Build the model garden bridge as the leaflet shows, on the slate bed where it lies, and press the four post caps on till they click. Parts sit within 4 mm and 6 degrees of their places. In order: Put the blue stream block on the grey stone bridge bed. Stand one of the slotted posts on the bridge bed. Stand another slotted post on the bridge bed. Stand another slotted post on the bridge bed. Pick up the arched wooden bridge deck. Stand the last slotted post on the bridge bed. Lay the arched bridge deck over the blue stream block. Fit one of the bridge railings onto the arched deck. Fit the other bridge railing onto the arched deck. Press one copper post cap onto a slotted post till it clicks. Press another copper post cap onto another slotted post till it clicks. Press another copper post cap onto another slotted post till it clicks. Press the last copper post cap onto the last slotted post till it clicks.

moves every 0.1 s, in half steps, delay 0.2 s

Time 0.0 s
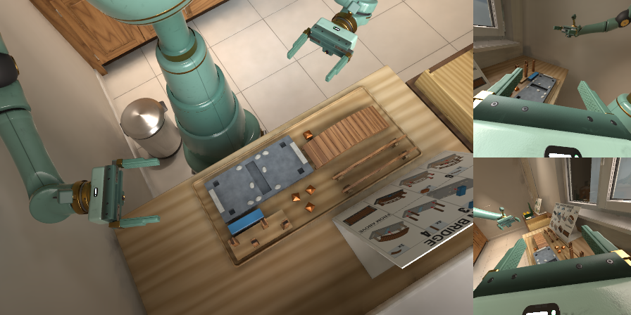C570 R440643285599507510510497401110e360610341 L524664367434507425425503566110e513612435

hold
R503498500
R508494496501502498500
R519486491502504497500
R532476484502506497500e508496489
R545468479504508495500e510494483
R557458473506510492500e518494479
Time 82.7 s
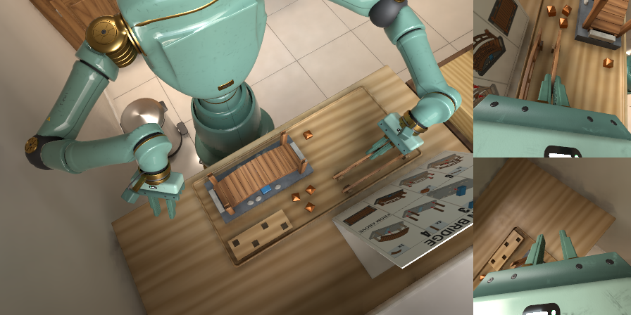C570 R430683277490583445402500517029e364653313 L572713322444577468450500587006e580663408

L450422482511500504500
L437432476512500503500
L429444474514498504500
L420452471513500505500
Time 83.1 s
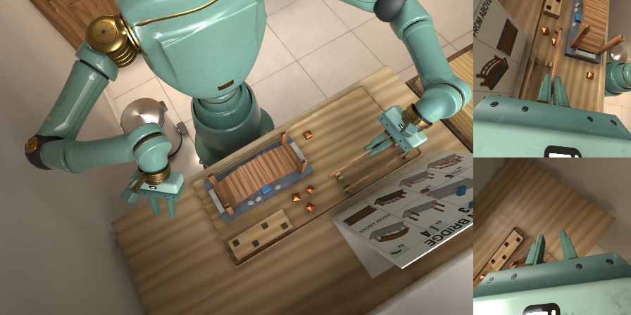C570 R429683277490583445402500517029e364653313 L564697319443578473450493586006e580656406

L416460469513500505500
L414466469514500504500
L414474469512500503500
L411478465511498504500
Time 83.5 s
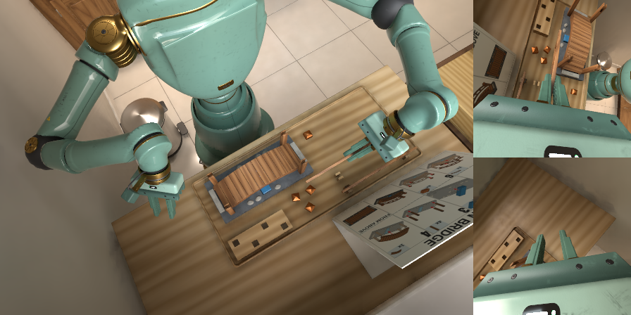C570 R430683277490583445402500517029e364653313 L546687312440578481450482585006e576651396

L409480464513498505500
L410484467513500505500
L408488466512500503500
L408490466512498503500
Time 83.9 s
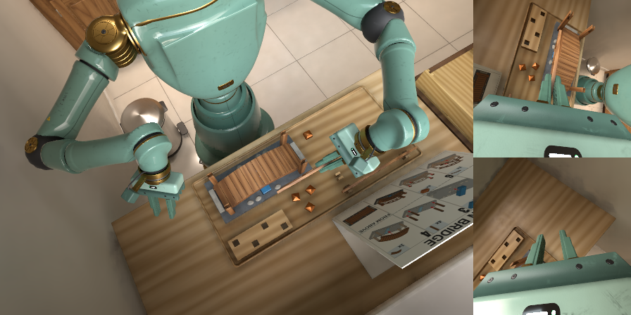C570 R430683277490583445402500517029e364653313 L526683304438578489450472582006e567648383

L411494465511498504500
L415498468511500504500
L428500473510500503500
L442502479506498501500
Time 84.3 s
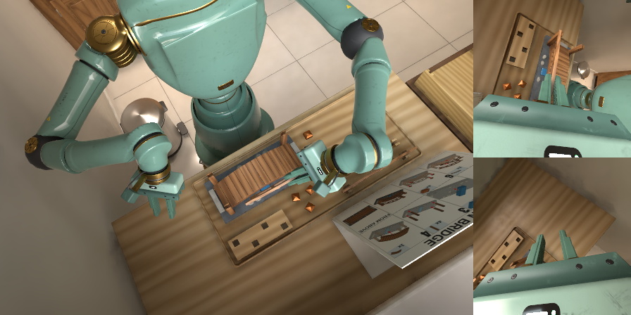C570 R429683277490583445402500517029e364653313 L506681296435576497451462579006e553646371

L469510489502498501500
L492516498
L500512500
hold
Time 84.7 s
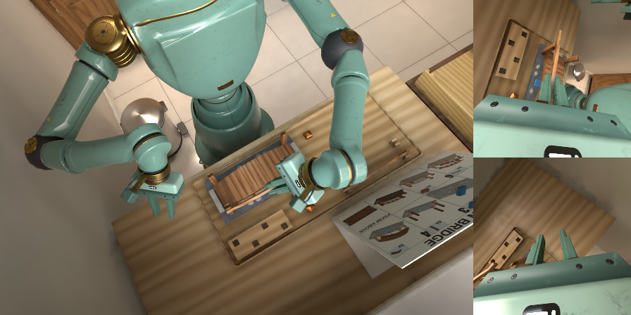C570 R429683277491583445402500517029e364653313 L496683292435576500451458577006e541646364

L499500502
hold
hold
L497508505502500501500
L494518510501500503500
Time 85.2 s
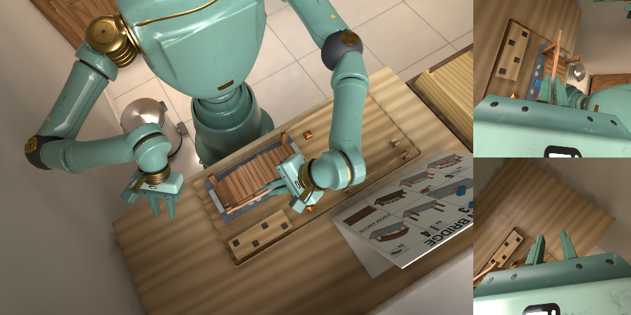C570 R429683277491583445402500517029e364653313 L496684292434576499451458577006e541647364

L491524511
L489524510
L489524510499500502500
L492522509498500503500
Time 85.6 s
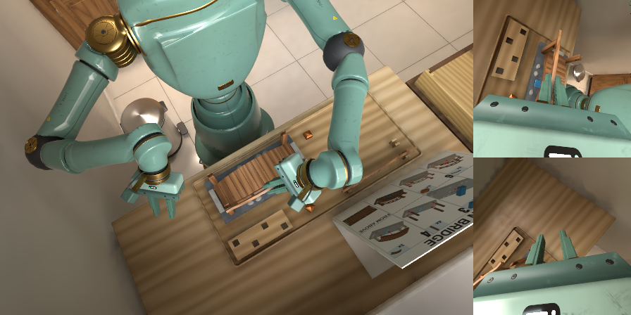C570 R429683277491583445402500517029e364653313 L495688293434575500452457577006e543650365

L496520511498500508500
L502514513497500510500
L503512511495500509500
L502512508496500507500
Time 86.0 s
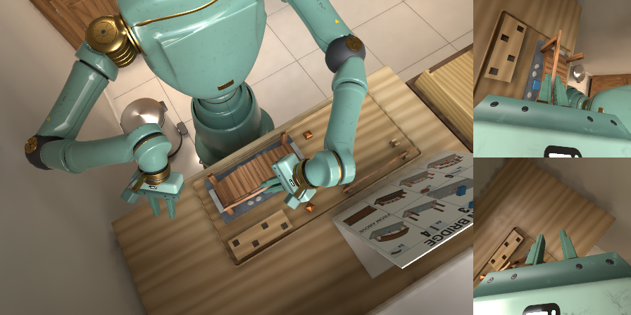C570 R429683277491583445402500517029e364653313 L493693295431573499453457577006e545655367

L501512505
L502510501497500501500
L500506500495500497500
L498502503490500494500
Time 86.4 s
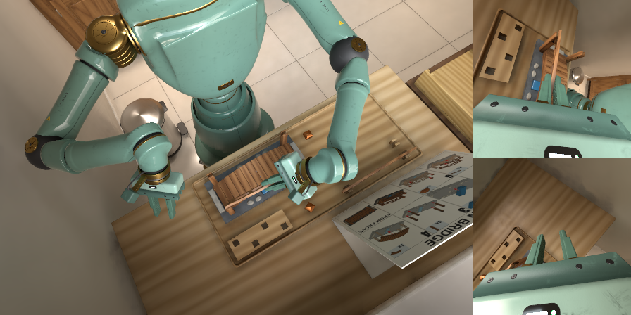C570 R429683277491583445402500517029e364653313 L494696297428569497455457578006e549659369

L500502504481500489500
L499500506475500487500
L496500507472500485500
L496500507470500484500
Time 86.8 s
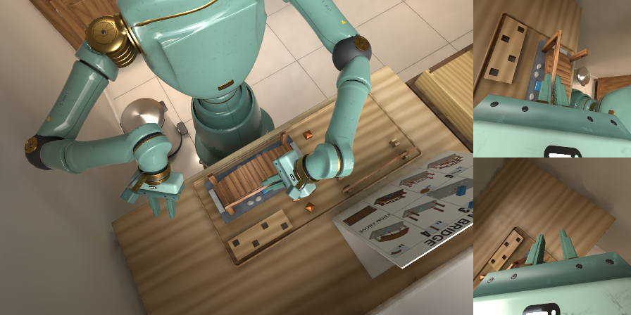C570 R429683277491583445402500517029e364653313 L494697297431572491453466582006e552660372

L496500507474500485500
L497500505478500487500
L498504503484500492500
L501510503490500497500
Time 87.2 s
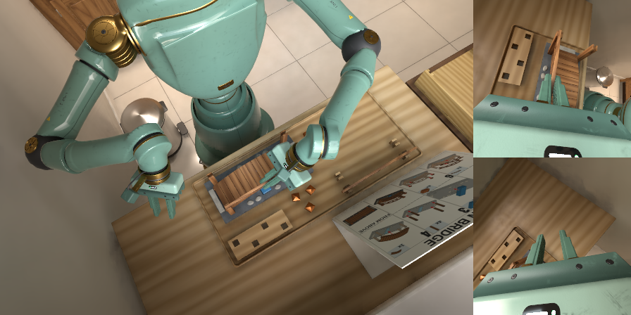C570 R429683277491583445402500517029e364653313 L493698299441576475450490586006e558661377

L499514502497500498500
L499516502
L500512500
hold
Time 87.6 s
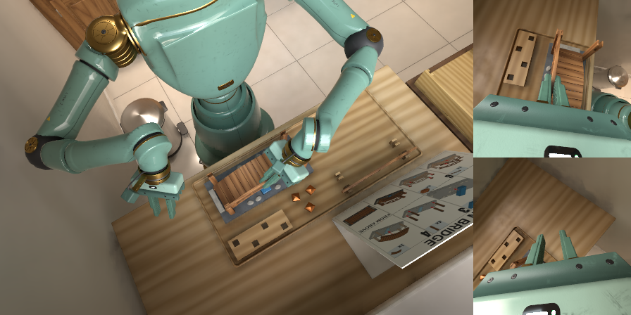C570 R430683277491583445402500517029e364653313 L493700299444577468450499587006e560662379

hold
hold
L499498502500500500516
hold
hold
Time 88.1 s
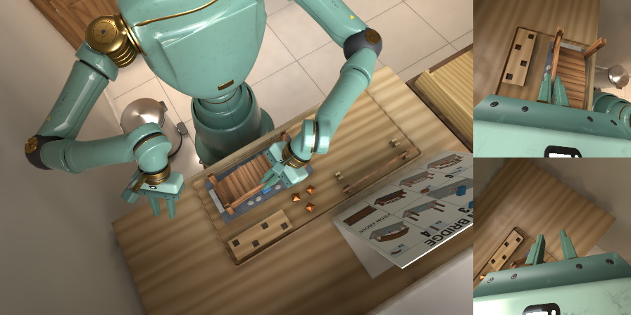C570 R429683277491583445402500517029e364653313 L493701299444577469450499587006e559663379

hold
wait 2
L499484502
L499458502
L519448504500500500514
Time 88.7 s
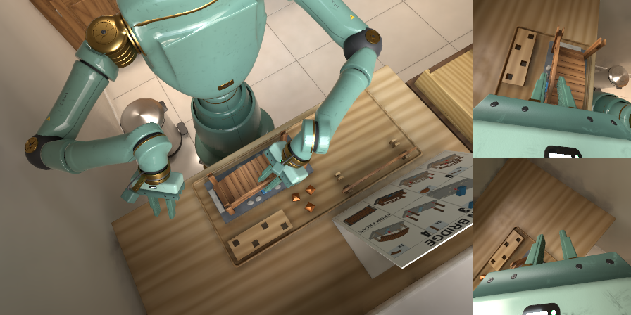C570 R429683277491583445402500517029e364653313 L493701299444577469450499587022e559663379

L553454509
L583472513
L601488514
L606498514
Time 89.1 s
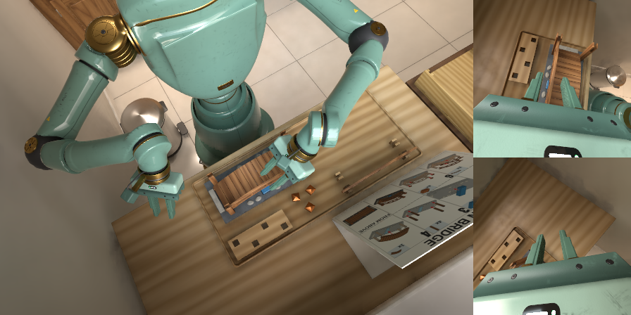C570 R429683277491583445402500517029e364653313 L498692300444577468450499587036e563658380

L605502516
L606506517
L607508515
L607510515
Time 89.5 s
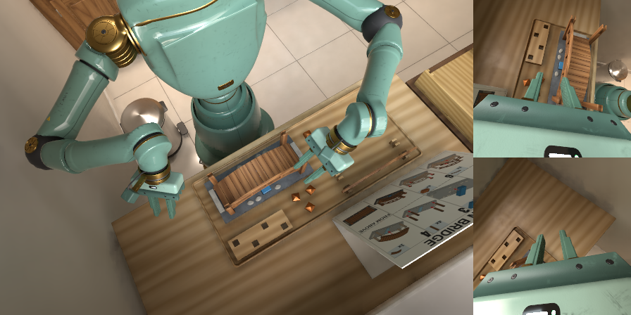C570 R429683277491583445402500517029e364653313 L521691303444576468450499587036e571656390

L605512516
L605516516
L603518515
L601526514499500497500
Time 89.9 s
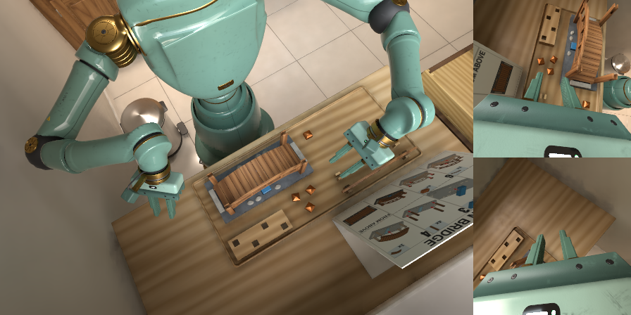C570 R429683277491583445402500517029e364653313 L545693307444576468450499587036e576655397

L598534515
L586538512
L568540511
L543538507
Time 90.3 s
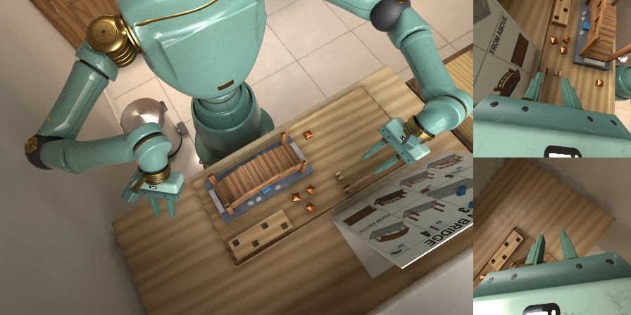C570 R430683277491583445402500517029e364653313 L567699310444576468450500587036e576655397

L517530503
L501518498
L498508499
hold
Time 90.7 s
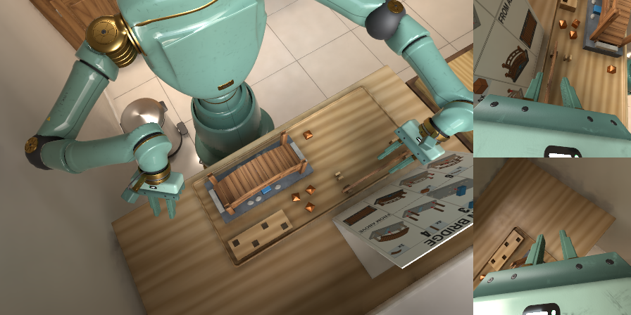C570 R430683277490583445402500517029e364653313 L578707312444576468450500587036e573657393

hold
L500500500500502500500
hold
hold
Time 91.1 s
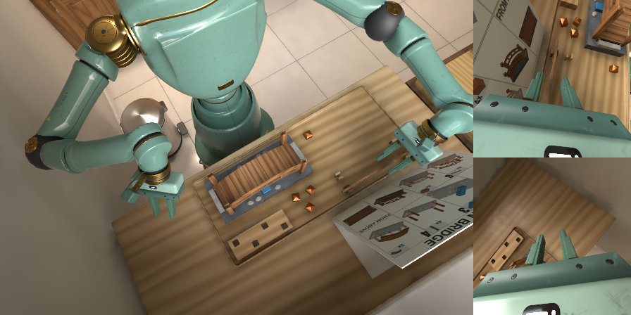C570 R430683277491583445402500517029e364653313 L578708312444577468450500587036e573657392

hold
L501518503500498500486
L501536505
L501540503
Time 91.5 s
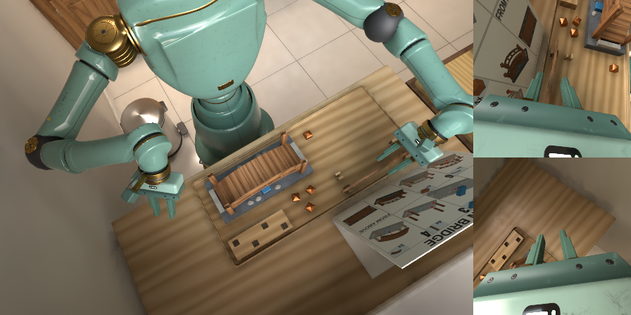C570 R430683277491583445402500517029e364653313 L578708312444577468451500587036e572657391

L500530500
L500518500
hold
L499500502
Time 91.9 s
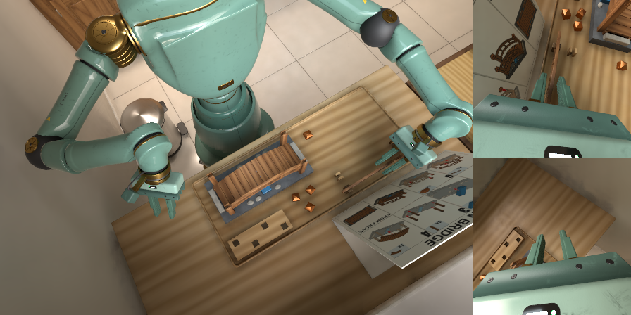C570 R430683277490583445402500517029e364653313 L578716312444577468450500587022e571661390

L499500502500500500478
hold
L500498500
hold
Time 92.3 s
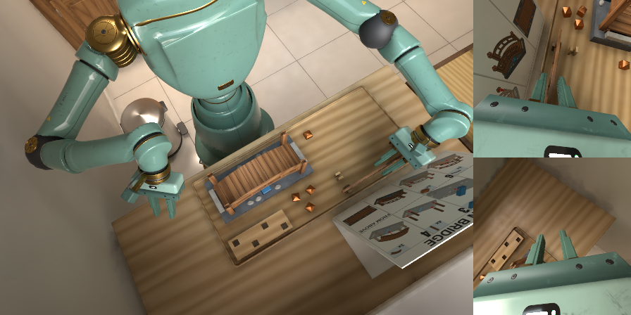C570 R430683277491583445402500517029e364653313 L578717312444577468450500587021e570661390

hold
hold
L499472502
L496446502
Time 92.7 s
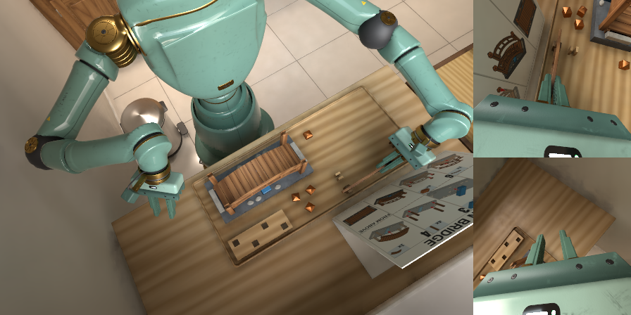C570 R429683277491583445402500517029e364653313 L578717312444577468450500587006e570661390

L485428502503500502500
L466420503508500502500
L447420503511500502500
L434424505511500504500
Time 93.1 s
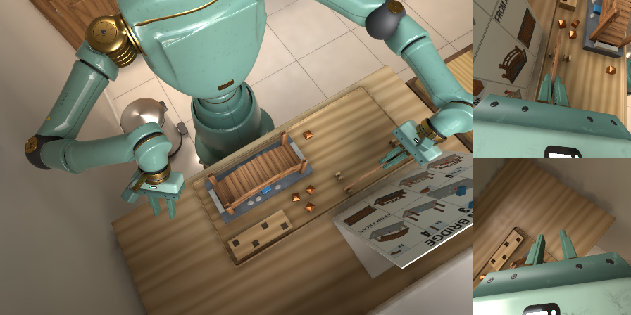C570 R430683277491583445402500517029e364653313 L576705312444577469450498586006e573657393

L424434506511500504500
L415444505511500504500
L408454506511500504500
L404462505511500504500
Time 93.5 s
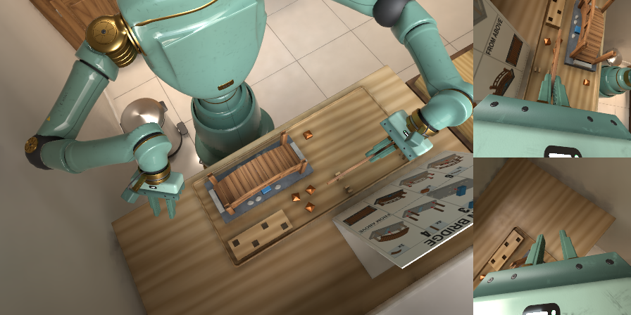C570 R430683277490583445402500517029e364653313 L560689313443578476450490586006e577650397

L402468504513500505500
L399472505513500505500
L402478504511500504500e483506474
L402482504511500504500
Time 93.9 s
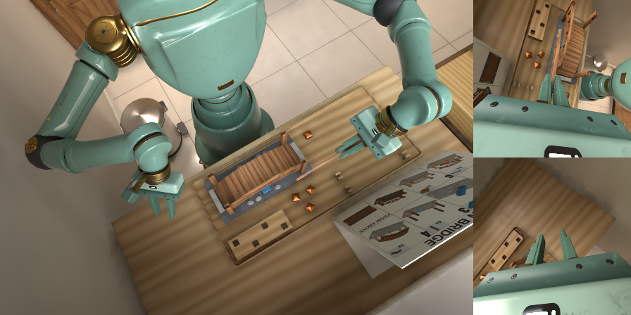C570 R430683277490583445402500517029e364653313 L539681313440578483450480584006e576648395

L397488504511500504500
L396492506511500504500
L396496506511500504500
L399498505511500504500
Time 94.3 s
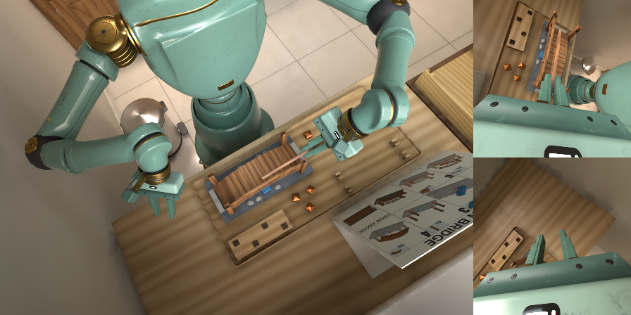C570 R430683277490583445402500517029e364653313 L517678314438578490450471582006e571648388

L402504504511500504500
L406510505510498503500
L420514506509498505500
L437516504507500504500
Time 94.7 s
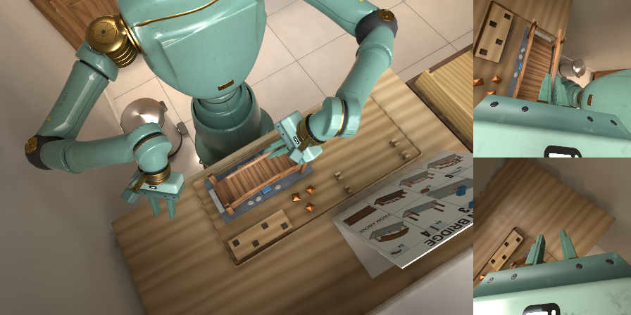C570 R429683277490583445402500517029e364653313 L495679314436577497451462579006e564650380

L466520503
L490520501
L502512501
L502504501
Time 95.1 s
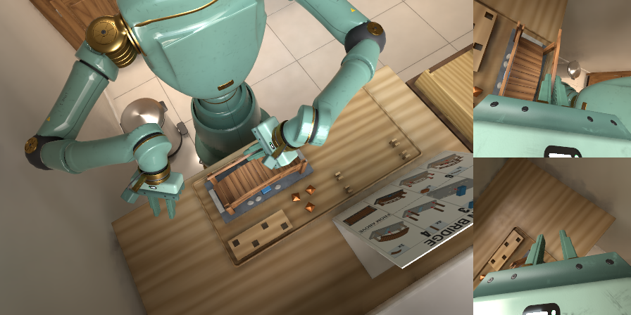C570 R429683277491583445402500517029e364653313 L483683315435576500451458577006e558654375

hold
hold
hold
L501504505499500502500
L501510510
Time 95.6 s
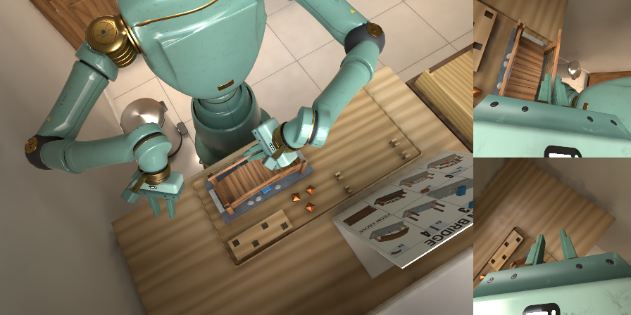C570 R429683277491583445402500517029e364653313 L483684315435576500451458577006e558655375

L497518510501500503500
L490524508
L488524509
L489524510
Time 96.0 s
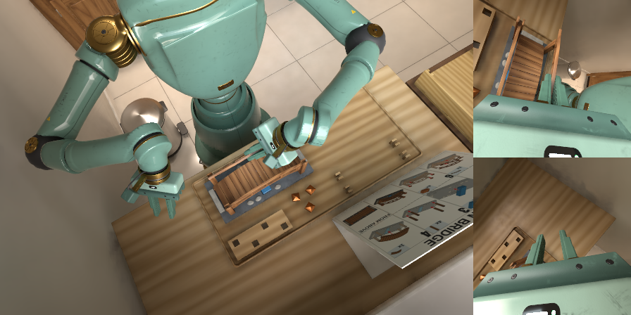C570 R430683277491583445402500517029e364653313 L483687316434575500452457577006e558657376

L494522510498498503500
L498516511496498507500
L502514513495500509500
L503514511495500509500
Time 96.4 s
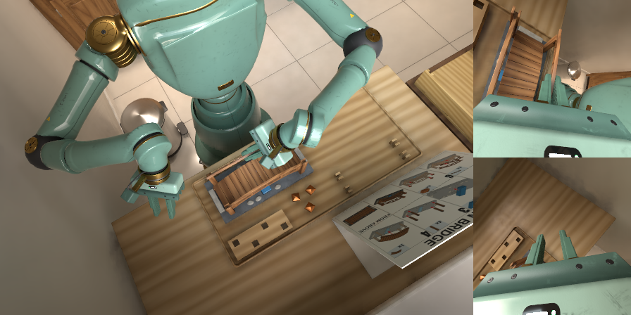C570 R429683277491583445402500517029e364653313 L481692318433574499452457577006e559661377

L502510508496500507500
L502508504
L501508503
L500508500497500498500
